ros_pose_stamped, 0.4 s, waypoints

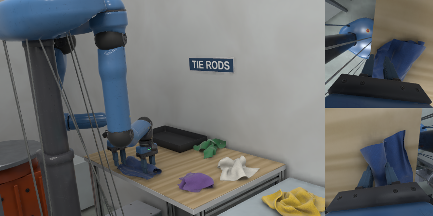R 309 -29 874, 0 0 -100, -100 1 0, 35. L 232 104 900, 0 0 -100, 100 -2 0, 29. Base. Camera -632 -1452 1544, 58 78 -22, 79 -61 -9
right_pose: {position: {x: 0.3090, y: -0.0290, z: 0.8743}, orientation: {x: 0.704, y: -0.710, z: 0.001, w: 0.001}}
right_gripper: {position: 0.0347}
left_pose: {position: {x: 0.2321, y: 0.1044, z: 0.9000}, orientation: {x: 0.714, y: 0.701, z: 0.000, w: 0.001}}
left_gripper: {position: 0.0290}
base: {forward: 0.0000, left: 0.0000, turn_left: 0.000}

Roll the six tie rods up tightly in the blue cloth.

right_pose: {position: {x: 0.3087, y: -0.0291, z: 0.8730}, orientation: {x: 0.705, y: -0.709, z: 0.001, w: 0.001}}
right_gripper: {position: 0.0301}
left_pose: {position: {x: 0.2309, y: 0.1023, z: 0.8792}, orientation: {x: 0.714, y: 0.700, z: 0.000, w: 0.001}}
left_gripper: {position: 0.0276}
